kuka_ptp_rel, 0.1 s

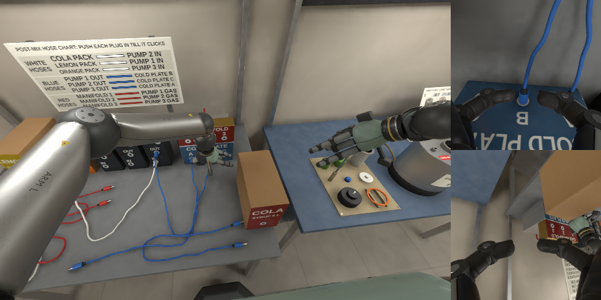R joints 95 99 -87 124 -56 9 -5, 491 -389 329, 54 38 -75, -57 82 0, 25, tips 0 -22 129, 23 102 130, 0 21 130, -23 101 131. L joints 88 1 -119 65 -56 -6 67, 649 0 75, 29 0 -96, 0 100 0, 25, tips 0 22 129, 23 -103 129, 0 -21 131, -23 -103 129. Torso joints 813. Base. Camera 133 -13 738, 66 -8 -75, -13 -99 0

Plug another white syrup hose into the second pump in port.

L: PTP_REL {A1 0.03, A2 0.10, A3 0.02, A4 0.18, A5 -0.01, A6 -0.07, A7 0.05}
L: GRIP(25.4)
